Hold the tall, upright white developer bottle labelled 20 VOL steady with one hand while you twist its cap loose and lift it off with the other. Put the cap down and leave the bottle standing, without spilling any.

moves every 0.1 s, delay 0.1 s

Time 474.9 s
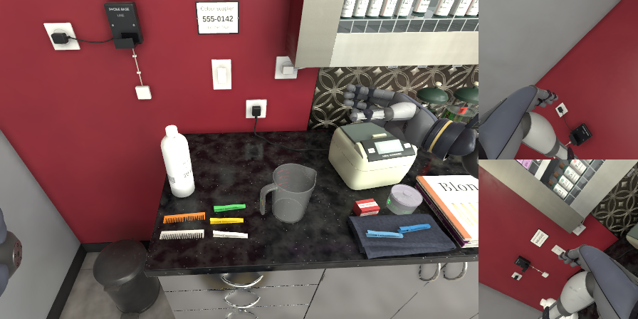C540 R551557361403499526526505597096t515488623i521606624m504606625r487607622l472604602e614600260 L409507350518506598598506481096t515512623i521394624m504394625r487393622l472396602e404584297

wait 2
Ri501500500r500489501l500498501
Ri502500500m501500500r500458494l502476507
Ri502500500m502500500r502437467l506446496
Rm502500500r503450448l507439468
Rl505462455
Rl501489465
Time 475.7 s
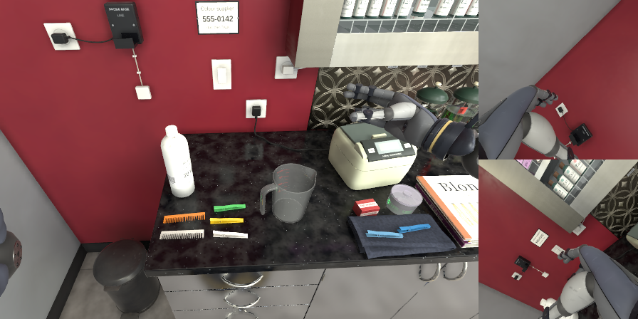C540 R551557361403499526526505597096t515488623i523605624m506606625r489543590l477549597e614600260 L409507350518507598598506481096t515512623i521394624m504394625r487393622l472396602e404584297

Rl500500486 L500500500
Rr500501495l501500495
Rl501501497 L501509501500501500500
Rl500501497 L504523503499502500500
Rl500501499 L506537505499503499500
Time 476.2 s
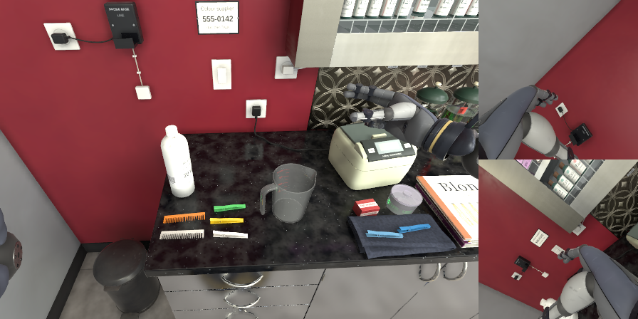C540 R551557361403499526526505597096t515488623i523606624m506606625r490540567l479538561e614600260 L410510350519507598598506480096t515512623i521394624m504394625r487393622l472396602e404588295

L507547506499504499500e503542472
L508553506499505499500e502546464
L509556506499505499500e504546459
L510558507499505499500e507543455
L510558508499505499500e507538452
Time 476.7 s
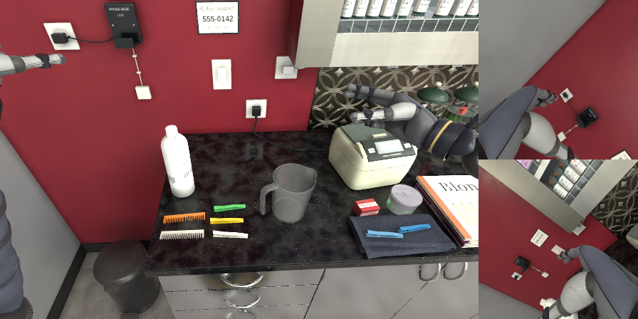C540 R551557361403499526526505597096t515488623i523606624m506606625r490541566l479539560e614600260 L415538353528508596596504472096t515512623i521394624m504394625r487393622l472396602e407612275

L510559508498506499500e508533452
L509559507498506499500e509528452
L509558507499505498500e509522454
L510558508499505498500e509517458
L511558510499505499500e511514464
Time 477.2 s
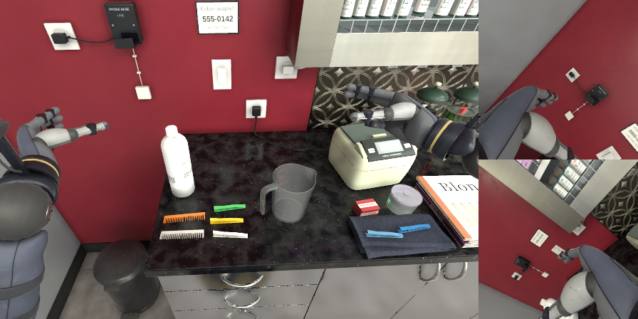C540 R551557361403499526526505597096t515488623i523606624m506606625r490541566l479539560e614600260 L420570358538510592593501462096t515512623i521394624m504394625r487393622l472396602e411627249

L512558513499505500500e513511471
L513556515500505500500e515508480
L514553518500504500500e517507488
L515547520500503500500
L516540522500503500500
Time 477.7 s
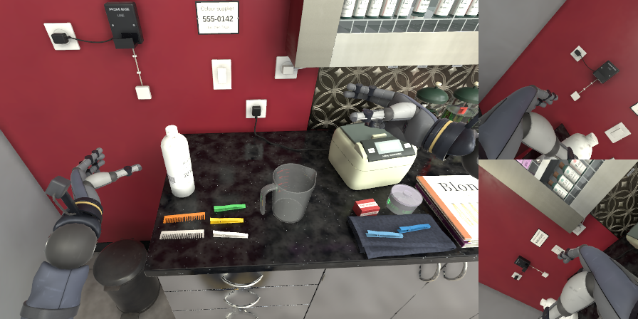C540 R551557361403499526526505597096t515488623i523606624m506606625r490541566l479539560e614600261 L428600366546510588589500454096t515512623i521394624m504394625r487393622l472396602e420631240

L516533523e509500512
L515526524500501500500e501497517
L512520524e505498519
L511515522e513499518
L509509515499500500500e512499513
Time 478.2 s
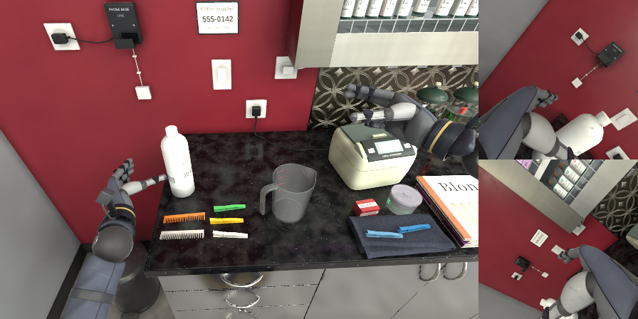C540 R551557361403499526526505597096t515488623i523606624m506606625r490541566l479539560e614600260 L435615377548510587587500452096t515512623i521394624m504394625r487393622l472396602e424631247

Le505499505
hold
hold
hold
hold
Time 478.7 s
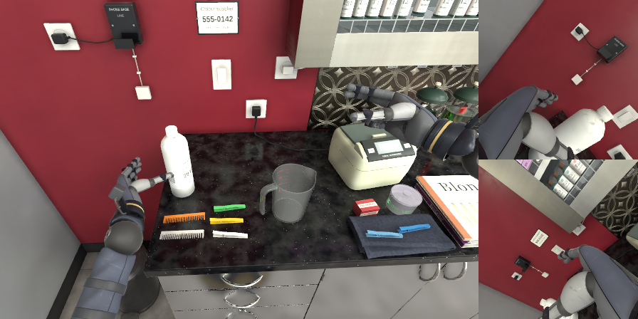C540 R551557361403499526526505597096t515488623i523606624m506606625r490541566l479539560e614600261 L437617381548511587587500452096t515512623i521394624m504394625r487393622l472396602e427631250

R500500500 L506502511
L513503523
L516503530
L517505531
L516504530500500500500
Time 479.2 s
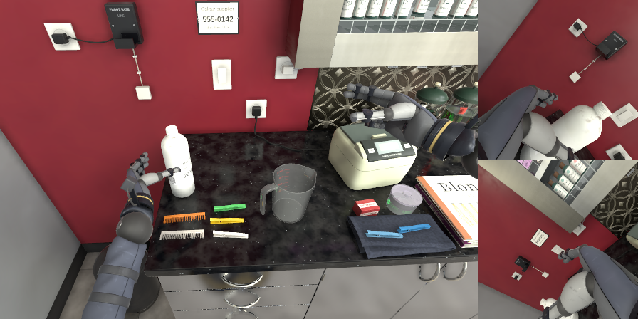C540 R551557361403499526526505597096t515488623i523606624m506606625r490541566l479539560e614600260 L442619389548511587587500451096t515512623i521394624m504394625r487393622l472396602e433629258

L514503527e515489525
L512503522e508489522
L510503519500500500500e506490519
L510502516e505491516
L507501513e503492513
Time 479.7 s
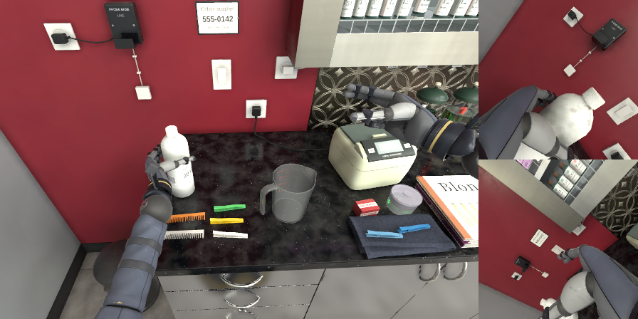C540 R551557361403499526526505597096t515488623i523606624m506606625r490541566l479539560e614600260 L450621404549510587587500451096t515512623i521394624m504394625r487393622l472396602e442622272

L504500508
L501500502
hold
hold
hold
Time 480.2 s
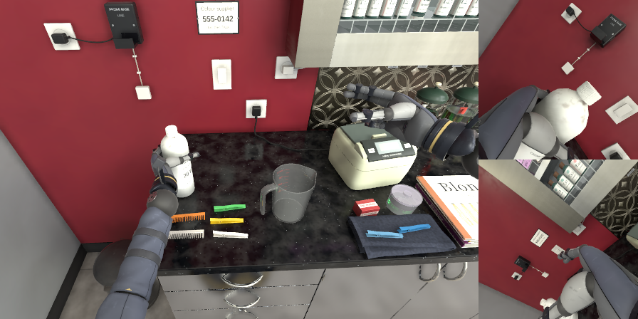C540 R551557361403499526526505597096t515488623i523606624m506606625r490541566l479539560e614600260 L451621407548510587587500451096t515512623i521394624m504394625r487393622l472396602e443621274

hold
Rt500504501i500493501m500496500 Lt500496501m500504500r500504500l500503502
Rt500512501i500485501m500488500 Lt500489501m500512500r500512500l500509505
Ri501486501m500488500 Lt500489501m500512500r500512500
Rt500513500i501489500m500488500 Lt500487500m500512500r500512500l501509504
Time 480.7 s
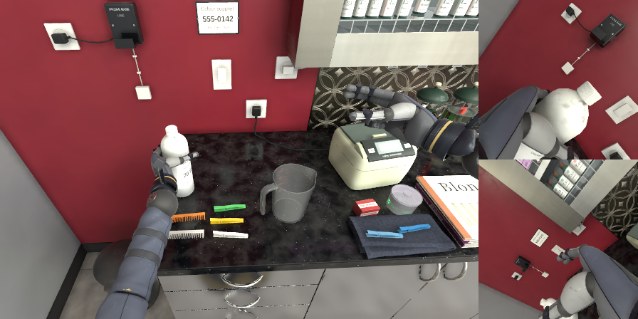C540 R551557361403499526526505597085t515496624i523594626m506598625r490541566l479539560e614600260 L451621407549510587587500451092t515504624i521394624m504402625r488401622l472401605e443621274

Rt500512500i500496500m500488500 Lt500488500m500512500r500512500l500499499
Rt500506500i500496500m500490500 Lt500488500m500512500r500512500
Rt500506500i500496500m500495500 Lt500501500m500512500r500503500
Ri500496500m500498500 Lt500491500i500504502m500501500r500498500l500504502
Rt500510500i500497500m500496499r500500499l500500499 Lt501470496i499515504m500504499
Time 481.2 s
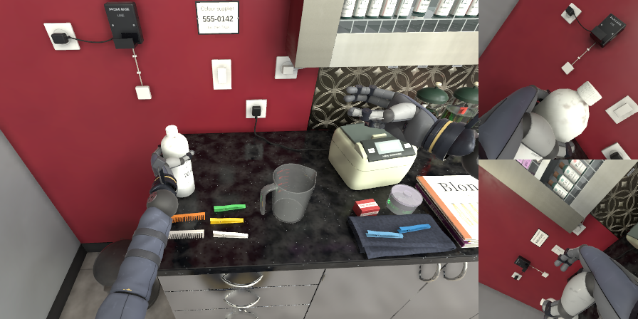C540 R551557361403499526526505597060t515509624i524585626m506584625r490541566l479539560e614600260 L451621407548510587587500451075t515495624i521394624m504417626r487412622l472402605e443621274

Rt500501500m500499500 Lt503451488i499524505m500509498
R500501500500501499500 L500498500t504451485i499526504m500515497r501507500
R498503498498508494500 L500489499i500527503r500506500l501501501
R496505496496517489500r500500501l500500501e504497497 L502479496500501500500r500501500l501502501
R495504493495522487500e493507505 L508473488500502500500i500524503m501514497r500497500l501504501
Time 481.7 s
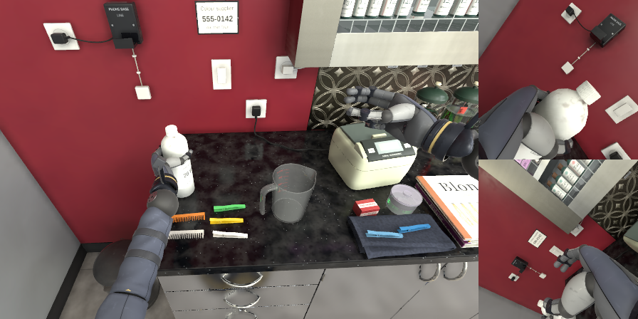C541 R551559361406506534534505594057t515511624i524583626m506583625r490540566l479539559e615598259 L451619406548511587587500451062t515487624i520403627m503416625r487412622l472404607e440621273

R496504493494525486500e485511515 L513474480500504500500i500519502r500498500l501505502
R495506495491527485500e486501526 L519477472500506500500t503455485r500504500l500503501e480507485
R493508497488531485500e491482541 L526483464500508500500r500507500l500503501e473507481
R493507497487532486500e494463552 L530490460500509500500m500515497r500504500l501505502e475508478
R494505497487528489500e497450552 L527495464500508500500r500497500l501506502e479506482
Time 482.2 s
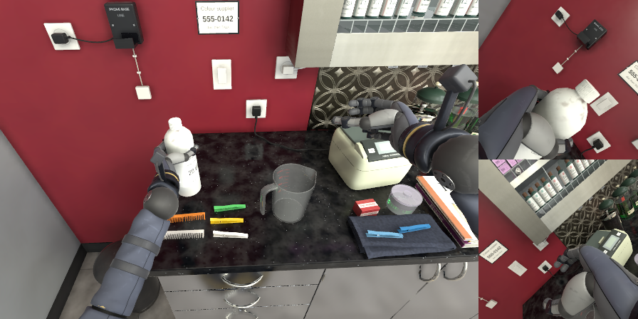C540 R549564360439537570576504564057t515511624i524583626m506583625r490540566l479539560e610593276 L462608392557511581582500443061t517486624i520404627m504416625r487412622l471405607e429625265

R496506497488525492500e492450547 L523497468501507500500e480503486
R497506498488522493500e483459542 L521498472501506500500t501455486r500499500l501504501e485502487
R495504498490516495500e485465531 L516498479500505500500r500507500l501502501e493503490
R494503499493510497500e494459521 L511498486500504500500e497502493
R495502499495507498500e502442513 L508499489500503500500r500501500e497501494
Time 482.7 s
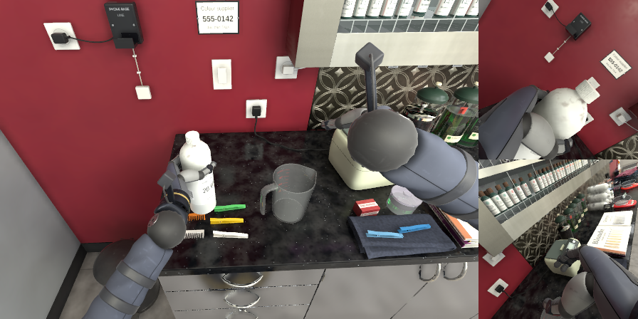C540 R548567359473556578595502531057t515511624i524583626m506583625r490540566l479539560e605575294 L473607377565510575576499435061t515486624i520404627m503416625r487411622l472406607e424627259

R499502498495508499500e503436509 L508499489500503500500r500496500e497501495
R502502498494509499500e497445507 L508498489r500498500e498502495
R500502499494509499500e490455507 L508498489500502501500i501518503r500504500
R498502499495508499500e486463507 L509499489500503501500r500506500
R497502499495508499500e486467506 L509500489500503500500
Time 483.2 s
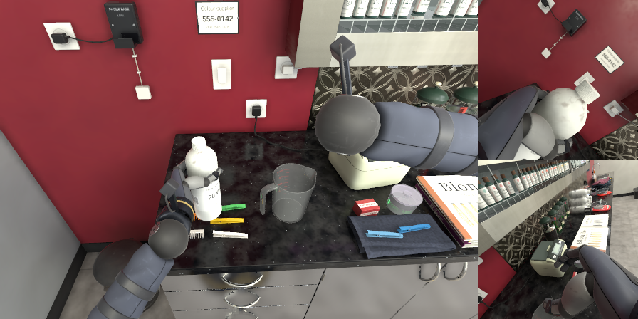C540 R547569359489564576599502513057t515511624i524583626m506583625r490540566l479539560e602542300 L478607371569511572572500431063t515486624i520400626m504416625r487411622l472405607e422628255

R497503500493511499500e478465508 L512499486500503500500i501525503m501514497r500498500
R494506500487521499500e460453513 L525498475500506500500r500496500
R492508500481531501500e443450515 L538499466500509500500i501523503r500499500
R490508500479537504500e440462513 L544500468500510500500i500518502r501506500
R490509500479538507500e445478511 L546501474500510500500
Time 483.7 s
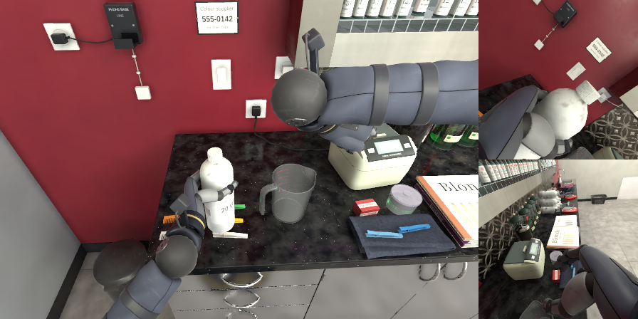C540 R546573359516580558596501473057t515511624i524583626m506583625r490540566l479539560e579520306 L492607358577510563564500423062t515486624i521404627m504416625r487409622l472405607e425630250

R491510501480537510500e452489509 L545504482500509500500r500503500
R493511501482537514500e459495507 L542509488500507501500r500499500
R493510500485537516500e467501506 L533517492500506501500
R491509499488536518500e476505505 L523522493500504500500i501517502r500501500
R488509497490536520500e490510504 L513523495500502500500r500505500
